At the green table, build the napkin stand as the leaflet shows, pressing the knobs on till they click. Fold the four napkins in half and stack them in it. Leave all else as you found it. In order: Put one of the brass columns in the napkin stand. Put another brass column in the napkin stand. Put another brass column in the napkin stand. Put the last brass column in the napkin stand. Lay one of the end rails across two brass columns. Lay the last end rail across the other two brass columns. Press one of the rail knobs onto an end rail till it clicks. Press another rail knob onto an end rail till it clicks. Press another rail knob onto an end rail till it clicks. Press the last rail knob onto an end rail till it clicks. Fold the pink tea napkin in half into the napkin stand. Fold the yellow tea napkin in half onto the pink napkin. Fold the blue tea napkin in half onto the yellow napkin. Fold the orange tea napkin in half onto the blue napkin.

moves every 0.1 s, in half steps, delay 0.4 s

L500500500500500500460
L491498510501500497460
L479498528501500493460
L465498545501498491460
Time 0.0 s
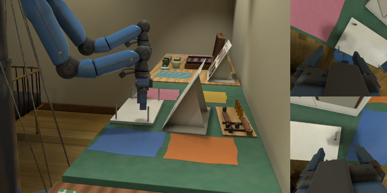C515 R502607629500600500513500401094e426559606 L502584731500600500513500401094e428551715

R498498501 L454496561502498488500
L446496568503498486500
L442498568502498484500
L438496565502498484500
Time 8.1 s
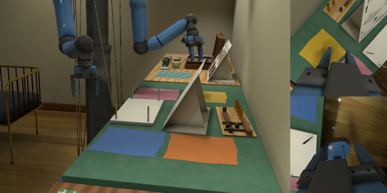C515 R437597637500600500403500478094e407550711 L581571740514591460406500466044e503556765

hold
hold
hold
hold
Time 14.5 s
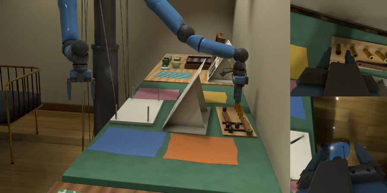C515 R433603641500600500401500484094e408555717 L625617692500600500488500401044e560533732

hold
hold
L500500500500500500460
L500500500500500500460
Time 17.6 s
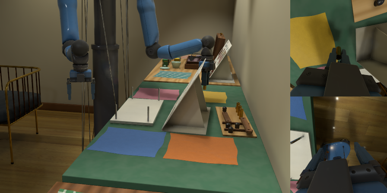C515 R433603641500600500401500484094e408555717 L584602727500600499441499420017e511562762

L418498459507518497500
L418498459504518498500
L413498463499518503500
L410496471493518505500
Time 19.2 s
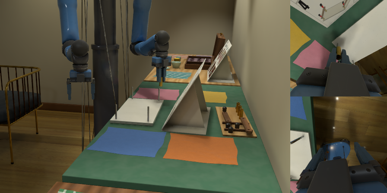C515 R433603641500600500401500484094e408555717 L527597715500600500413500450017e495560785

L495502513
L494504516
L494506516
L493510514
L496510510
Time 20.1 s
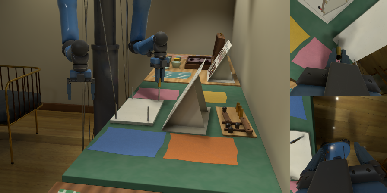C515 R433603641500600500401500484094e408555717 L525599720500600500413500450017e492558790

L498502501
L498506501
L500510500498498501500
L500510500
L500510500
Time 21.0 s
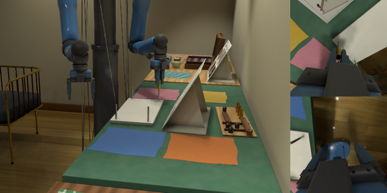C515 R433603641500600500401500484094e408555717 L525602720500600499414500449017e491558791

L500510500
L500510500
L500510500
L498510501
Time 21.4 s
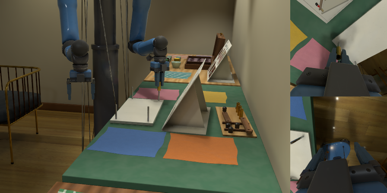C515 R433603641500600500401500484094e408555717 L525605720500600499414500450017e491557792

L498510501
L500510500
L500510500501500502500
L500508500
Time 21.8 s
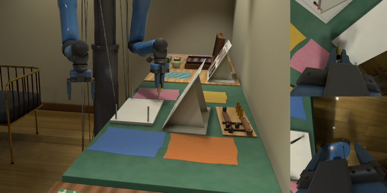C515 R433603641500600500401500484094e408555717 L525607720500600499414500450017e491557792

L500508500
L500510500
L500510500
L500510500
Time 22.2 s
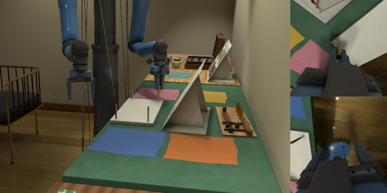C515 R433603641500600500401500484094e408555717 L525609720499600500414499450017e491557792

L498510501
L498510501
L500510500
L500510500
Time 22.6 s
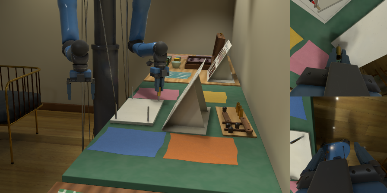C515 R433603641500600500401500484094e408555717 L525612720499600500414499450017e491557792

L500510500
L500510500
L498510501
L500510500
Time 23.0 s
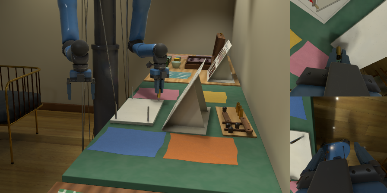C515 R433603641500600500401500484094e408555717 L525614720499600500414499450017e491557792

L498510501
L500510500
L500510500
L500508500
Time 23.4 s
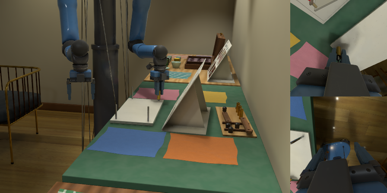C515 R433603641500600500401500484094e408555717 L525617720500600500414500450017e491557792

L500498500
hold
L499500498
hold
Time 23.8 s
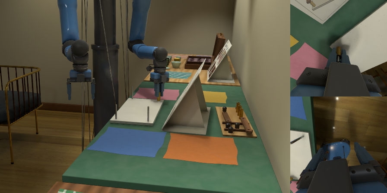C515 R432603642500600500401500484094e408555717 L525619720500600500414500449017e491557792

hold
hold
L498500501500500500523
hold
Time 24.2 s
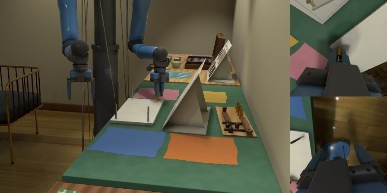C515 R433603641500600500401500484094e408555717 L525619720499600500414500450017e491557792

hold
hold
hold
hold
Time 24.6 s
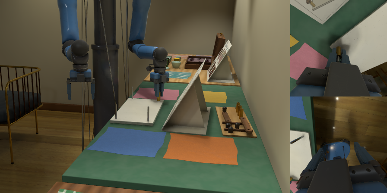C515 R433603641500600500401500484094e408555717 L525619720500600500414500450017e491557792

L500496500
L502490499
L502478499
L500460500
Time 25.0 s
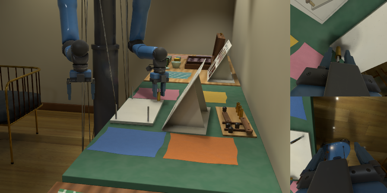C515 R432603641500600500401500484094e408555717 L525619720500600500414500450040e491557792

L500446500
L501442497
L503450497
L501474497
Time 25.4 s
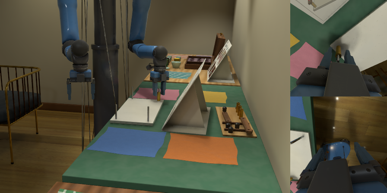C515 R433603641500600500401500484094e408555717 L525615720500600500414500450040e491557792

hold
L500500500
hold
hold
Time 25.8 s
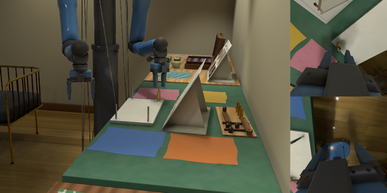C515 R433603641500600500401500484094e408555717 L525604719500600500414500450040e492558791

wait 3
B501500498
L501500502 B507500489
B515499477
L500500496 B521499470
B519499473
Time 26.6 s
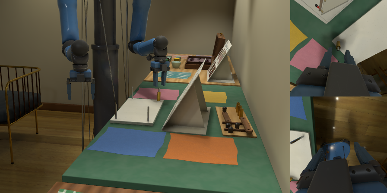C515 R433603641500600500401500484094e408555717 L525604719500600500414500450040e492558790

B512499484
hold
hold
hold
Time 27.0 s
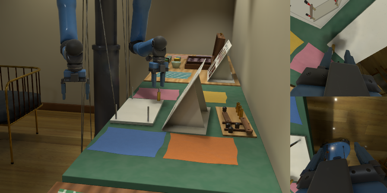C515 R424602637500600500400500491094e404555712 L522604708500600500410499456040e493558779

hold
hold
hold
hold
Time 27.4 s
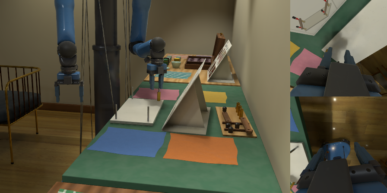C515 R421603634500600500400500493094e403555711 L521604703500600500410500457040e493558777

hold
hold
hold
R500496500 L500496500
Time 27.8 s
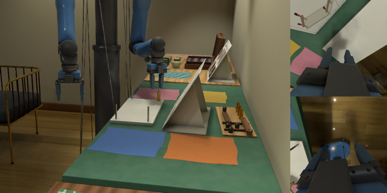C515 R421603634500600500400500493094e403555712 L521604704500600500410500457040e493558778

R499490498e500488500 L499488498e500488500
R499484498e500482500 L499484498e500482500
R500488500e500486500 L500490500e500486500
hold
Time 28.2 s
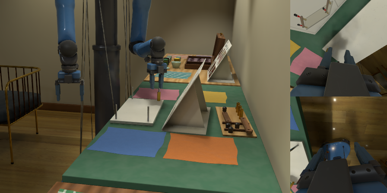C515 R421602635500600500400500493094e403555712 L521603704500600500410500457040e493558778

hold
hold
hold
L514482492498496494500
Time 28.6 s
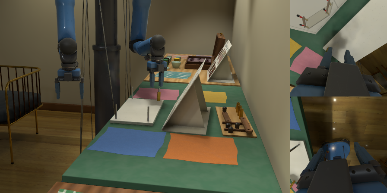C515 R421600635500600500400500493094e403553712 L521601704500600500410500457040e493555778

L530462483493492490500
R500500500 L544444475489488485500
L555432470488484481500
L561428470487484479500
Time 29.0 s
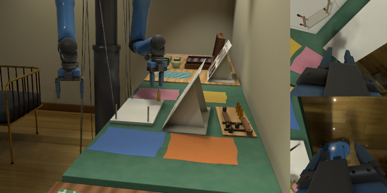C515 R421600635500600500400500493094e403553712 L521601704500600500410500457040e493555777

L564428471485484480500
L566428472484484483500
L567428474484484483500
L568430476484484483500
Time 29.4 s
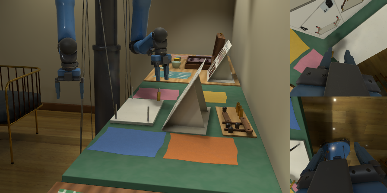C515 R421600635500600500400500493094e403553712 L532588698513599492415507448040e495557771

L567434478483486485500
L566440481484486487500
L560448483485486489500
L547460487488490492500
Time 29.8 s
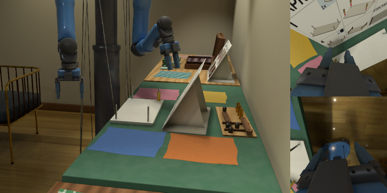C515 R421600635500600500400500493094e403553712 L546572692527595483423510437040e499559760

L533472490493494494500
L517486495497496497500
hold
hold
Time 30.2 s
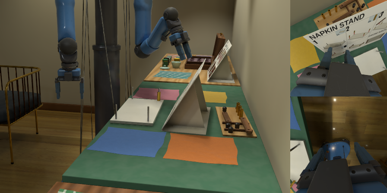C515 R421600635500600500400500493094e403553712 L560559688537589475431508428040e504559751

hold
hold
L518486497497496499500
L540474492495492498500
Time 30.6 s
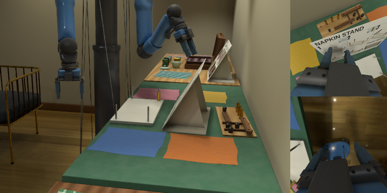C515 R421600635500600500400500493094e403553712 L563556687539588474433508426040e505559749

L564472486490488498500
L579476482489484500500
L585488481493480505500
L586504483497480512500
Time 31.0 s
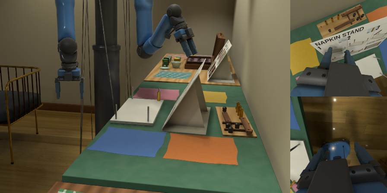C515 R421600635500600500400500493094e403553712 L566554686541587473435507425040e508559746

L583524485501482517500
L578540489504482520500
L570552490507482521500
L563558491507482523500
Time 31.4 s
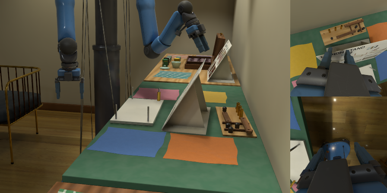C515 R421600635500600500400500493094e403553712 L583551682542587474445501416040e521556736

L560564492507484523500
L556570494509484522500
L550574494509486522500
L546576496509486520500
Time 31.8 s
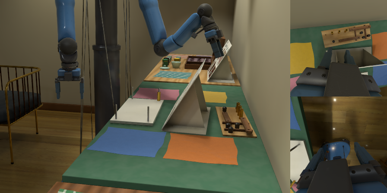C515 R421600635500600500400500493094e403553712 L600561680530594482457496410040e533551730

L540580498508486518500
L536582498506486515500
L530586498507486512500
L524588501507486510500
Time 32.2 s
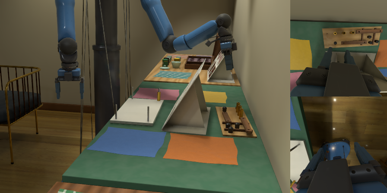C515 R421600635500600500400500493094e403553712 L613576678515599491469496405040e543545725

L519582503503488507500
L514572503502490504500
L507558501501494502500
L503540501501496502500
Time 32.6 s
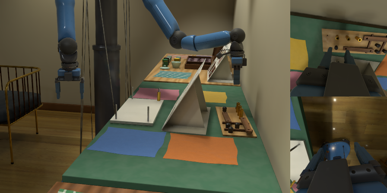C515 R421600635500600500400500493094e403553712 L621595678503600498480499402040e552538721

L503520501
hold
hold
hold
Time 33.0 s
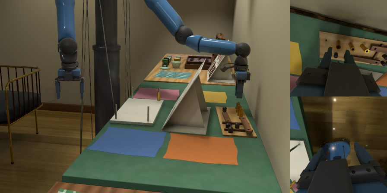C515 R421600635500600500400500493094e403553712 L623609678500600500487500401040e557533719

hold
hold
L499500498
hold
hold
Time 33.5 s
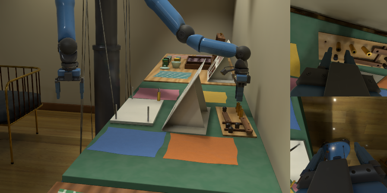C515 R421600635500600500400500493094e403553712 L624611678500600500487500401040e558533719

hold
L501506502
L501514502499498498500
L501520502
L501528502
L502528499
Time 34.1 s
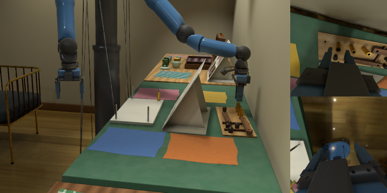C515 R421600635500600500400500493094e403553712 L624611678500600500487500401040e558533719

L500528500
L500520500
L498512501
L500506500
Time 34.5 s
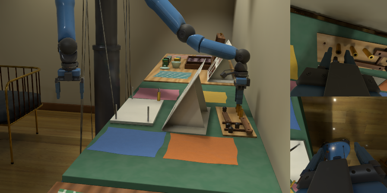C515 R421600635500600500400500493094e403553712 L624616678500600500488500401040e560531718

hold
hold
L500498500500500500460
hold
